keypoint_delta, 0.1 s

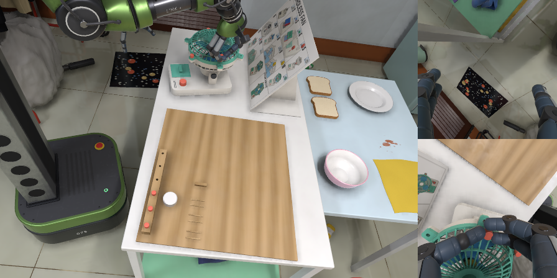R 111 588 787, -9 99 -7, -82 -11 -56, 2, tips 0 -11 129, 12 5 129, -12 11 131. L -227 829 1182, 32 92 22, -76 39 -52, 126, tips 0 75 145, 12 -74 147, -12 -74 147. Base. Camera 1578, 9 79 61, 99 -11 0

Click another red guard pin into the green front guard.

R501507501497500498504501504t500503498i500500500m500493496 L500500500i500500500m500500500 B500500500
